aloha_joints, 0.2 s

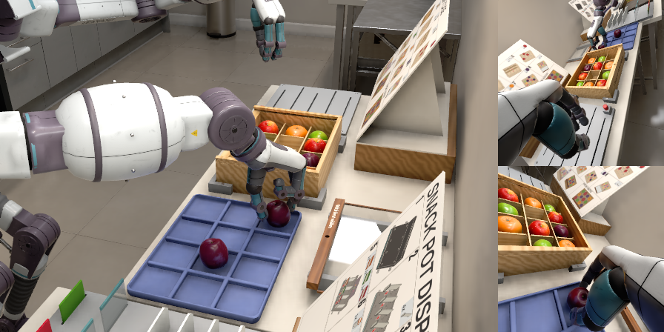R joints 130 36 -97 79 96 -48 -3, 922 -92 844, 0 0 -100, 70 71 0, 23, tips 22 27 153, 22 87 155, 9 54 83. L joints 98 69 -40 96 96 -79 -22, 745 436 960, 0 0 -100, -71 71 0, 16, tips 22 -40 153, 34 -76 155, 9 -76 154. Torso joints 271. Base. Camera 1154 -966 1459, -27 82 -50, 95 31 -1
[1.717, 1.197, -0.707, 1.677, 1.679, -1.383, -0.386, 0.13, 0.022, -0.040, 0.153, 0.034, -0.076, 0.155, 0.009, -0.076, 0.154, 2.271, 0.626, -1.698, 1.381, 1.670, -0.846, -0.055, 0.20, 0.022, 0.027, 0.153, 0.022, 0.087, 0.155, 0.009, 0.054, 0.083, 0.271, 0.000, 0.000, 0.000]

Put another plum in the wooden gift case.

[1.717, 1.198, -0.707, 1.677, 1.679, -1.382, -0.386, 0.13, 0.022, -0.040, 0.153, 0.034, -0.076, 0.155, 0.009, -0.077, 0.154, 2.272, 0.626, -1.698, 1.381, 1.671, -0.848, -0.055, 0.07, 0.022, 0.039, 0.151, 0.024, 0.076, 0.153, 0.009, 0.054, 0.080, 0.271, 0.000, 0.000, 0.000]
